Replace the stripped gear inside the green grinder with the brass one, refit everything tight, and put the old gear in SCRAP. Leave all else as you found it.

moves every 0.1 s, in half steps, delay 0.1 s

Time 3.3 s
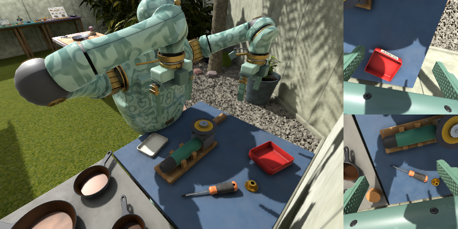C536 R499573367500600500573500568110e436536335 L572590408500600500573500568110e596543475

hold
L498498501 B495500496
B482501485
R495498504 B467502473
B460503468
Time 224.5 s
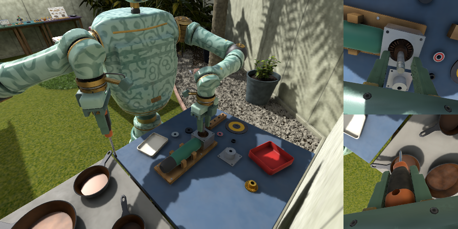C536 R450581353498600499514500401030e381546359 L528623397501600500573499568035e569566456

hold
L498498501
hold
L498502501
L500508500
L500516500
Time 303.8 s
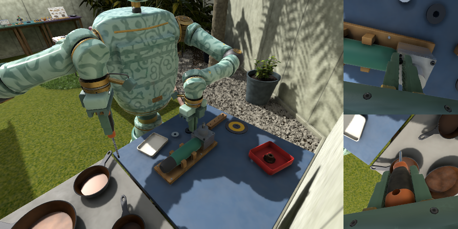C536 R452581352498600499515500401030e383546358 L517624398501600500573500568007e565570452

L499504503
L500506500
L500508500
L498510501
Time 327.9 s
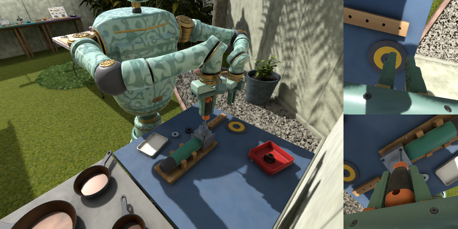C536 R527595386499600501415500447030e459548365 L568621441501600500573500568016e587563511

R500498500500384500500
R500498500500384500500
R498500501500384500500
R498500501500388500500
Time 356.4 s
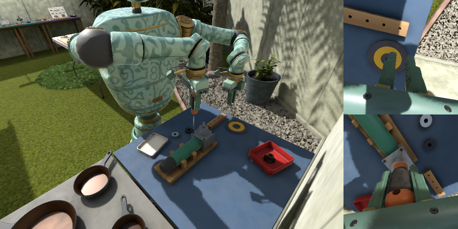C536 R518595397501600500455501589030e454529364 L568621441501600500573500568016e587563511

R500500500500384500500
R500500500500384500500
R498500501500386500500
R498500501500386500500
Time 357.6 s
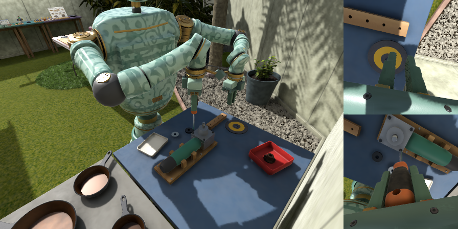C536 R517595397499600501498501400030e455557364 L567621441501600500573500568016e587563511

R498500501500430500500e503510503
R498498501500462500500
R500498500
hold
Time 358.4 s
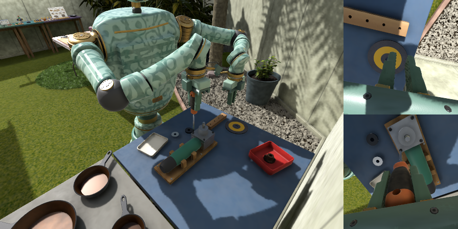C536 R517596397499600500550501413030e456562365 L568621441501600500573500568016e587563511

R499506503500548500500
R501504502501576502500
R501504502501594502500
R501504502500604500500
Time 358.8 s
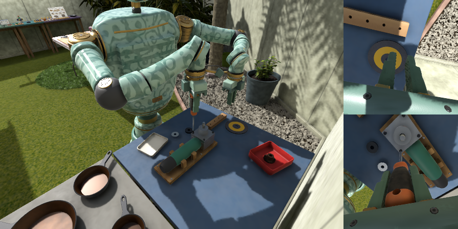C536 R517597397499600500518500402030e455559364 L567621441501600500573500568016e587563511

R498504501502604499500
R500504500502604499500e493474494
R501504502500604500500
R501504502500606500500
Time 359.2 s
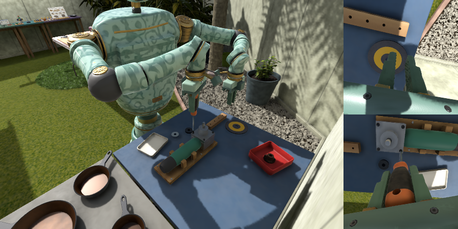C536 R517597397500600501443501417030e454551363 L567621441501600500573500568016e587563511

R501504502502608499500
R501504502502608499500
R503504501502608499500
R503506501500608500500
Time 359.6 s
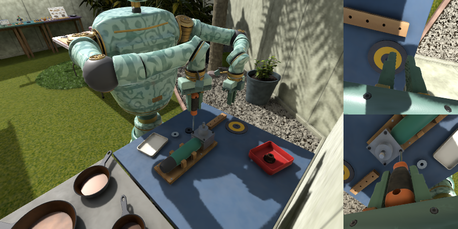C536 R518597397500600501400501491030e454540362 L567621441501600500573500568016e587563511

R503506501500606500500
R500506500501588497500
R500506500501570497500
R502506499501542497500
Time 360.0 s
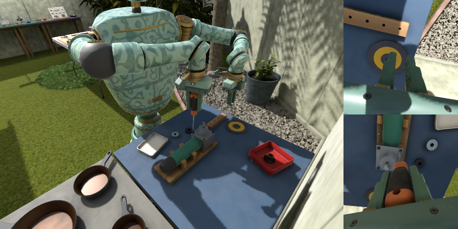C536 R518597397501600500413501550030e454534363 L567621442501600500573500568016e587563511

hold
R502506499502510499500
hold
hold
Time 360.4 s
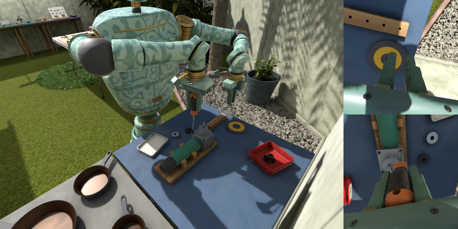C536 R518597397501600500422500563030e454533363 L567621441501600500573500568016e587563511

R500506500499498498500
R500504500499492498500
R500496500
R502488499502496499500
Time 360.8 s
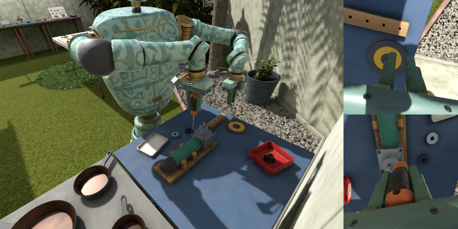C536 R518597397501600500420501560030e454533363 L567621441501600500573500568016e587563511

R502484499
R498488501499496498500e497504497
R498494501499476498500
R501498502500452500500
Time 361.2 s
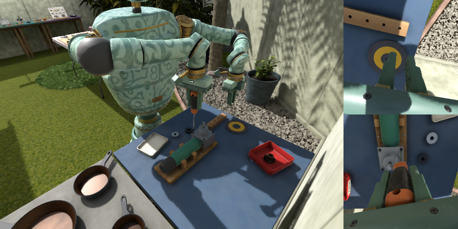C536 R518594397502600501419501558030e453533363 L567621441501600500573500568016e587563511

R502498506500426500500
R502500512500406500500
R504500516500400500500
R505500519500398500500
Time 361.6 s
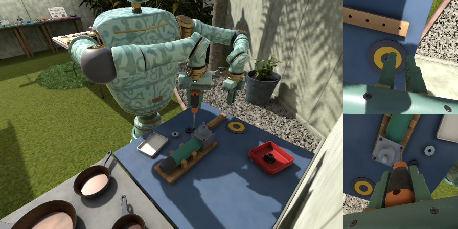C536 R518594398501600502400501508030e454539363 L568621441501600500573500568016e587563511

R508498523500396500500
R510498522500396500500
R513498519500396500500
R516498515499398498500e522542520
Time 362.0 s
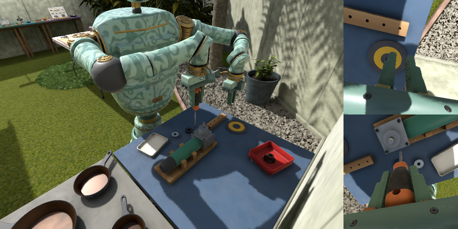C536 R520594403499600502424501435030e458546365 L568621441501600500573500568016e587563511

R519498516499396498500e524544523
R518500513500398500500e524538523
R519500510500396500500e522536524
R518498508500396500500e520536525
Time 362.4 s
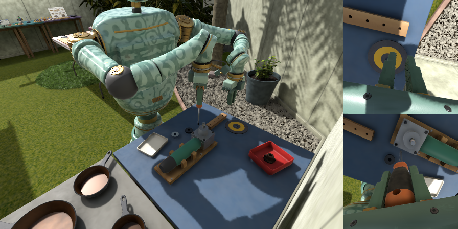C536 R524594406499600501492501400030e464555370 L567621441501600500573500568016e587563511

R515498505500398500500e517524522
R512500504500400500500e512516515
R507498502500416500500
R503500501500438500500
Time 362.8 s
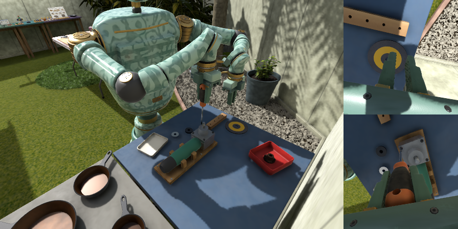C536 R528594407498600500571501430030e468561375 L567621441501600500573500568016e587563511

R501500502500466500500
hold
R498498501499498498500
hold
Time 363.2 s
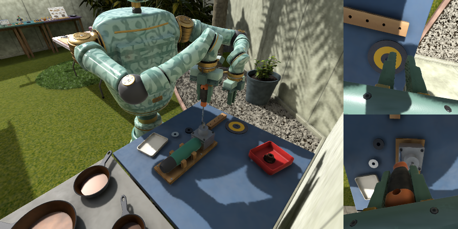C536 R528594407498600499585501447030e468563376 L567621441501600500573500568016e587563511

hold
R498504501
R498508501
R498512501
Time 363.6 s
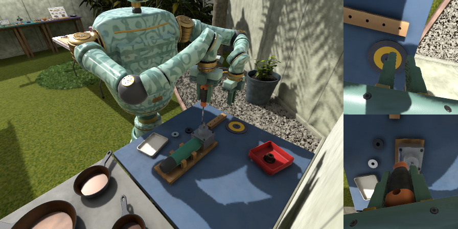C536 R528594407499600499585500447030e468563376 L568621441501600500573500568016e587563511

R498514501500504500500
R500510500500526500500
R498506501501552502500
R499504503503578501500e497480491
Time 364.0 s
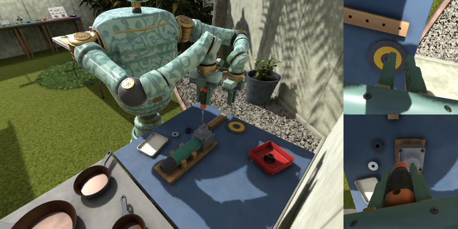C536 R528597407499600499577500436030e467563375 L567621441501600500573500568016e587563511

R499504503501596502500
R499504503501606502500
R499504503502608499500e496470489
R499504503500610500500
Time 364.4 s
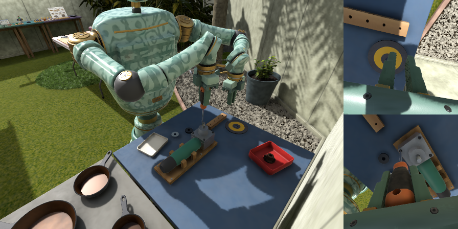C536 R528597407499600500524500403030e467558373 L567621441501600500573500568016e587563511

R501504502501608502500
R501504502503610501500
R501504502502610499500
R501504502500610500500
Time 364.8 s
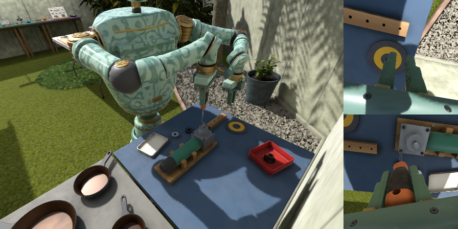C536 R528597407500600501445500416030e466549371 L567621441501600500573500568016e587563511

R501504502500608500500e497470497
R501504502500608500500
R501504502499608498500
R501506502499608498500
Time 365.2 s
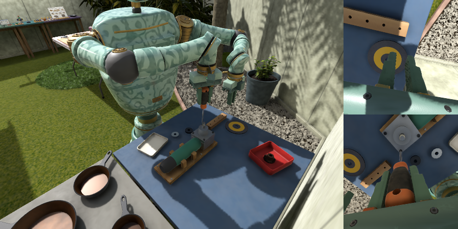C536 R528597407500600501401500484030e465541371 L567621441501600500573500568016e587563511

R500506500500608500500
R502506499500610500500
R502506499500610500500
R500506500500610500500
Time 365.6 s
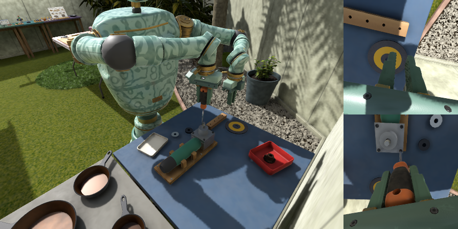C536 R529596407501600500421501562030e466532372 L567621441501600500573500568016e587563511

R500506500497610499500
R500506500498610501500
R499506498498608501500
R499506498498610501500
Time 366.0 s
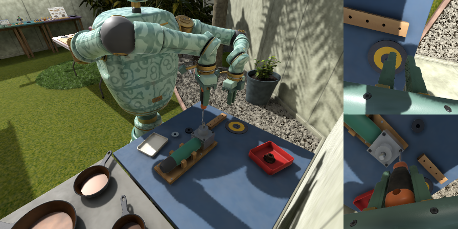C536 R529596407501600499492501600030e466523375 L567621442501600500573500568016e587563511

R497506499498608501500
R498506501498610501500
R498506501498604501500
R498506501498590501500e506486515
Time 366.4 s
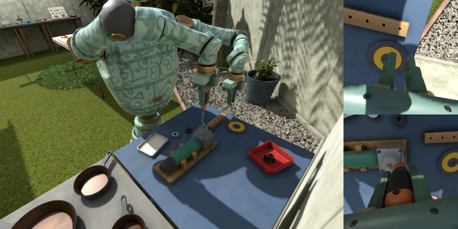C536 R529596407500600499568500574030e467515380 L567621441501600500573500568016e587563511

R500504500498566501500e505504502
R499496498500536500500
R497488499500508500500e495502493
R498488501500476500500
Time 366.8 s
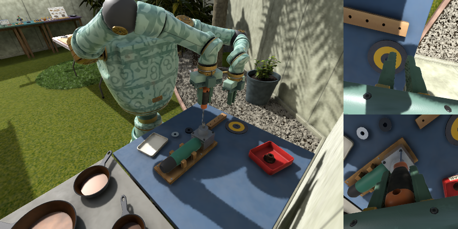C536 R529596407500600499595501532030e468513382 L568621441501600500573500568016e587563511

R499496503500446500500
R500498500500416500500
R500498500500396500500
R500500500500386500500
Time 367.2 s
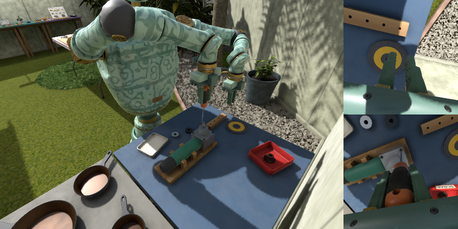C536 R529595407500600499576501565030e467517378 L568621441501600500573500568016e587563511

R500500500500384500500
R499500503500386500500
R499500503500384500500
R498498501500384500500
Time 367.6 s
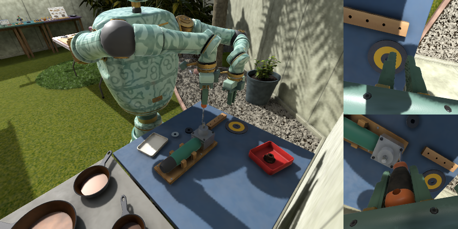C536 R529595407501600499498501600030e466527373 L568621441501600500573500568016e587563511

R500498500500384500500
R500500500500384500500
R499500503500384500500
R499500503500384500500
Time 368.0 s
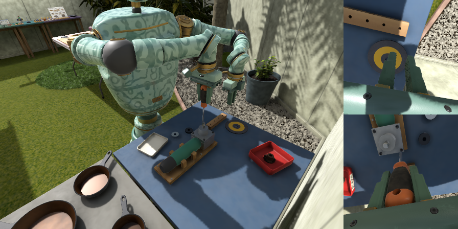C536 R529595407501600500421501562030e465537371 L568621441501600500573500568016e587563511

R499500503500386500500
R498500501500386500500
R498500501500384500500
R498498501500382500500
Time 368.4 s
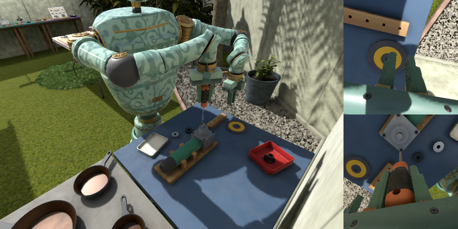C536 R528595407501600501402501479030e465546370 L568621441501600500573500568016e587563511

R498498501500384500500
R499500503500384500500
R499500503500386500500
R498498501500384500500
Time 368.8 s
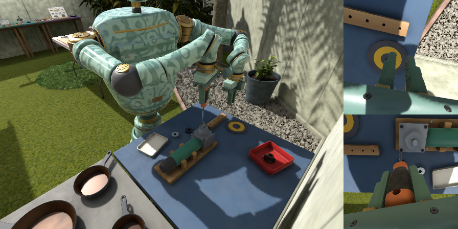C536 R528595407499600501455501411030e466554372 L567621441501600500573500568016e587563511

R498498501500386500500
R498500501500406500500
R500500500500432500500
R500500500500462500500
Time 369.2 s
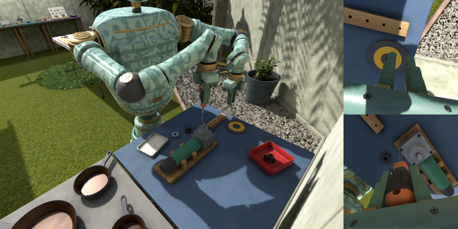C536 R528595407499600501534501406030e467561375 L568621441501600500573500568016e587563511

hold
hold
R498508501500500500500
R500516500499504498500
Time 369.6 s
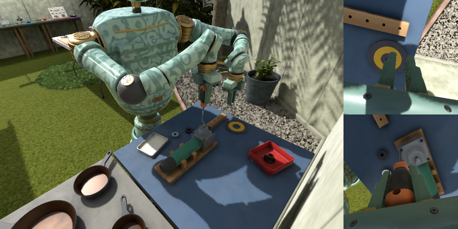C536 R528595407498600501550501413030e468563375 L567621441501600500573500568016e587563511

R501514502499526498500
R501504502500554500500
R501504502500586500500
R501504502500606500500
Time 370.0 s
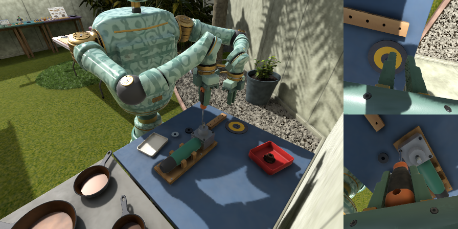C536 R528597407499600500531500405030e467562375 L567621441501600500573500568016e587563511

R500504500502616499500
R500504500502616499500
R501506502500618500500
R501506502500618500500e498470494
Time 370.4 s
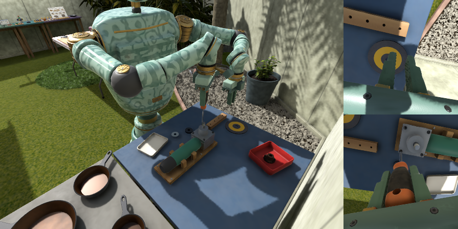C536 R528597407500600501450501413030e466553372 L567621441501600500573500568016e587563511

R501506502500616500500
R501506502502618499500
R500506500501620497500
R501506502499618498500
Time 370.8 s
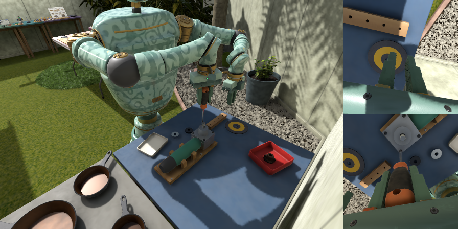C536 R528597407500600501400500495030e465542370 L567621441501600500573500568016e587563511

R503506501500616500500
R502506499500618500500
R502506499499620498500
R500506500499618498500
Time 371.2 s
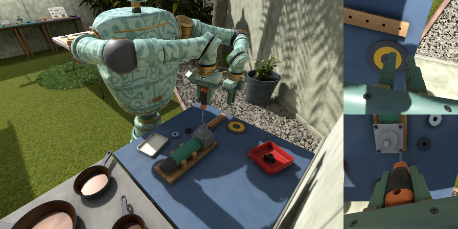C536 R529597407501600500425500566030e466534372 L567621441501600500573500568016e587563511

R502506499499618498500
R502506499500616500500
R502506499500616500500
R500506500497616499500
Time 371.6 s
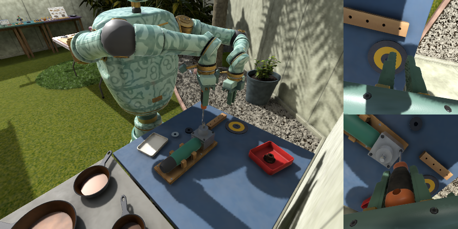C536 R529597407500600499504501600030e466525375 L567621441501600500573500568016e587563511

R500508500497618499500
R499508498499616498500
R499508498500596500500
R500506500498572501500
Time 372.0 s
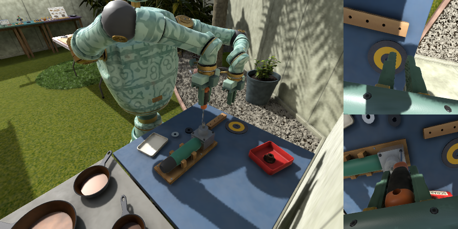C536 R529597407500600499579501561030e467516380 L567621442501600500573500568016e587563511

R500498500498542501500
R500490500499510498500
R499488498499476498500
R498492501500446500500
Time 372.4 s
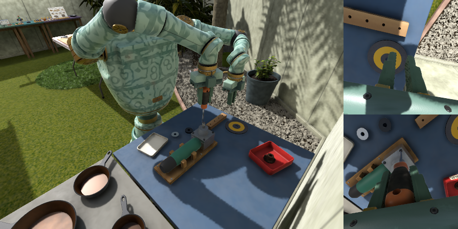C536 R529596407500600499595501532030e468512383 L568621441501600500573500568016e587563511

R499498503501416502500
R500500500502396499500
R500500500502388499500
R498500501500384500500
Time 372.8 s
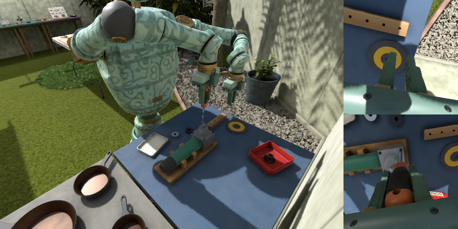C536 R529595407500600499560501580030e467518378 L568621441501600500573500568016e587563511

R499500503500384500500
R501500502500386500500
R500498500500384500500
R498498501500384500500
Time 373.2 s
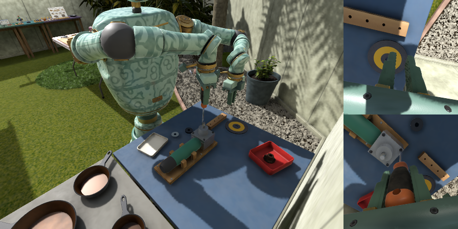C536 R529595407501600500476501597030e466529373 L568621441501600500573500568016e587563511

R498500501500384500500
R499500503500386500500
R501500502500386500500
R498500501500386500500
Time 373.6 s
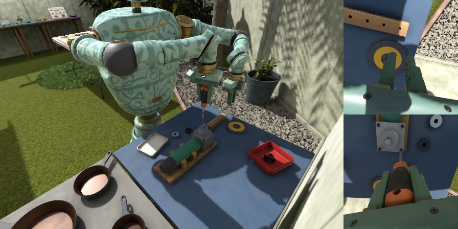C536 R529595407501600501409501542030e465538371 L567621441501600500573500568016e587563511

R498500501500386500500
R498498501500386500500
R499498503500384500500
R498500501500384500500
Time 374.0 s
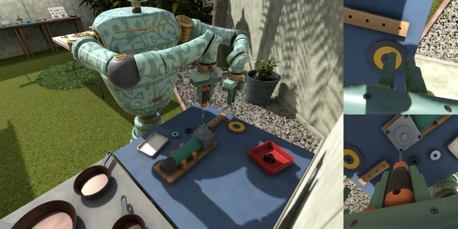C536 R529595407500600501410501457030e466547371 L567621441501600500573500568016e587563511

R498500501500386500500
R498500501500386500500e504544511
R498498501500386500500
R499498503500386500500
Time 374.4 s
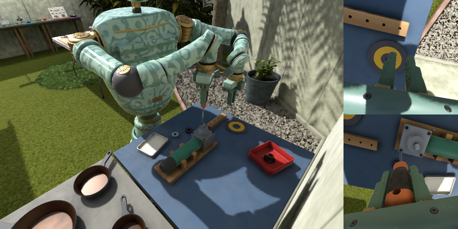C536 R528595407499600501487501401030e467558373 L567621441501600500573500568016e587563511

R500500500500406500500
R500500500500430500500e502510506
R498500501500462500500
hold
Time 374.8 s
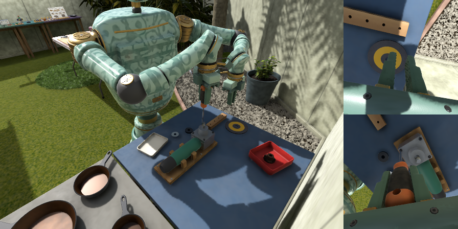C536 R528595407499600500546501411030e467562375 L568621441501600500573500568016e587563511

hold
hold
R501508502500500500500
R499516503500504500500
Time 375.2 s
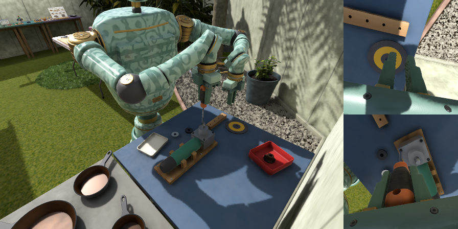C536 R528596407499600500550501413030e467562375 L567621441501600500573500568016e587563511

R498512501500526500500
R498506501502556499500
R500504500502584499500
R501504502501606502500
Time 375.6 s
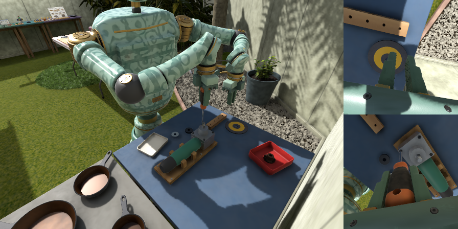C536 R528597407500600501523501403030e467561374 L567621441501600500573500568016e587563511

R501504502501616502500e496468489
R501504502500618500500
R501504502500618500500
R501504502502616499500
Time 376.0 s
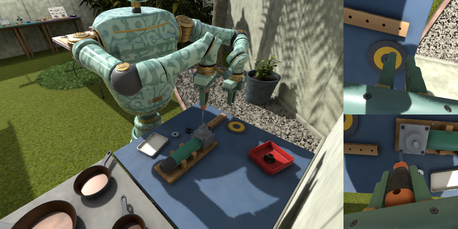C536 R528597407500600501441500420030e466553372 L567621441501600500573500568016e587563511

R501506502501616497500
R501506502499616498500
R501506502500618500500
R502506499502618499500e501468502
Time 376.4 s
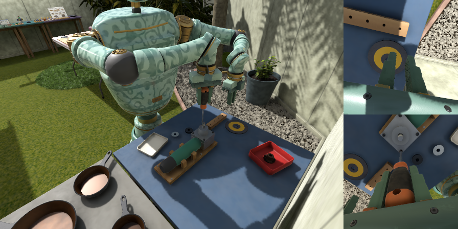C536 R528597407501600500400501494030e466543371 L567621441501600500573500568016e587563511

R502506499501618497500
R500506500499618498500
R502506499499616498500
R502506499500618500500
